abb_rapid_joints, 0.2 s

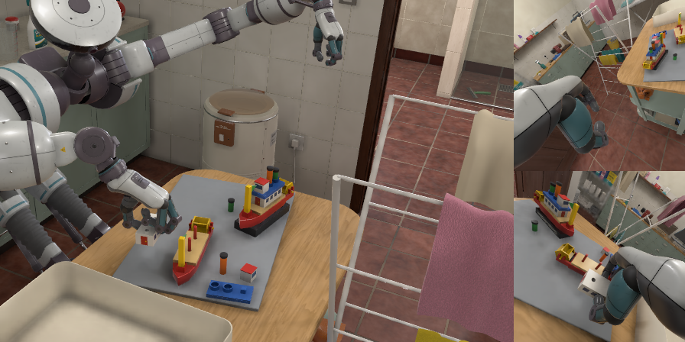R joints -14 100 58 129 77 -60 40, 638 -325 90, 2 1 -100, 97 23 2, 20, tips 24 29 133, 26 86 135, 9 54 82. L joints 152 70 -86 84 -73 83 163, 743 498 306, 0 0 -100, -82 57 0, 13, tips 24 -35 133, 26 -81 135, 9 -54 93. Torso joints 273. Camera 1316 -1270 891, -36 80 -48, 90 44 7
T_ROB_R: MoveAbsJ [-13.6,100.4,58.2,128.9,76.7,-60.5,40.1], vmax, fine, tool0;
T_ROB_R: g_MoveTo 20.5;
T_ROB_R: Set_thumb [24.4,29.2,133.4];
T_ROB_R: Set_index [25.8,85.7,135.0];
T_ROB_R: Set_middle [8.7,54.4,82.5];
T_ROB_L: MoveAbsJ [151.6,70.1,-86.1,83.6,-72.6,82.9,162.8], vmax, fine, tool0;
T_ROB_L: g_MoveTo 12.6;
T_ROB_L: Set_thumb [24.4,-34.9,133.4];
T_ROB_L: Set_index [26.1,-81.4,135.1];
T_ROB_L: Set_middle [8.7,-54.3,93.0];
Set_torso [272.6];

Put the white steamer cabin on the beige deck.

T_ROB_R: MoveAbsJ [-12.4,107.7,59.3,125.7,79.9,-59.9,41.9], vmax, fine, tool0;
T_ROB_R: g_MoveTo 5.8;
T_ROB_R: Set_thumb [25.4,39.7,130.2];
T_ROB_R: Set_index [27.4,74.9,131.2];
T_ROB_R: Set_middle [8.7,54.4,79.5];
T_ROB_L: g_MoveTo 12.7;
T_ROB_L: Set_index [26.2,-81.3,135.0];
T_ROB_L: Set_middle [8.7,-54.3,93.1];
